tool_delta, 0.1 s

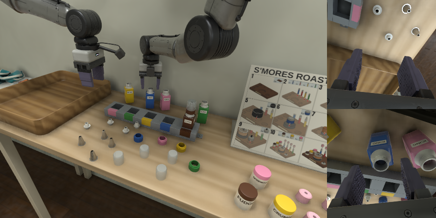R -41 306 722, 0 100 0, 100 0 5, 56. L -228 227 559, 0 100 0, -21 0 -98, 56. Base. Camera 422, 3 51 86, 100 -6 0

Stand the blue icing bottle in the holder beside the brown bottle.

R504501506500500500500 B500500500
